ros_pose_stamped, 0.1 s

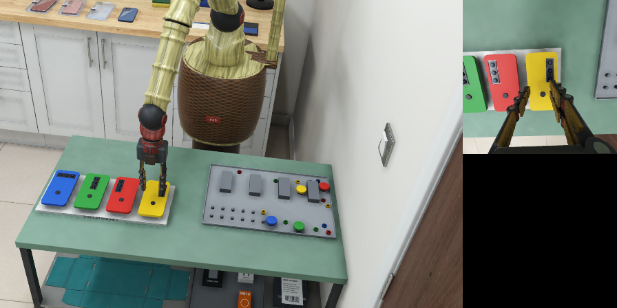R 658 -125 89, 1 0 -100, -8 100 -1, 44. Base. Camera 1853 208 1220, -78 -6 -62, -14 99 9
pose: {position: {x: 0.6578, y: -0.1252, z: 0.0886}, orientation: {x: -0.041, y: 0.999, z: -0.003, w: 0.003}}
gripper: {position: 0.0444}
base: {forward: 0.0000, left: 0.0000, turn_left: 0.000}

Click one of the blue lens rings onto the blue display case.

pose: {position: {x: 0.6537, y: -0.0654, z: 0.0886}, orientation: {x: -0.041, y: 0.999, z: 0.001, w: 0.002}}
gripper: {position: 0.0267}
base: {forward: 0.0001, left: -0.0001, turn_left: 0.000}
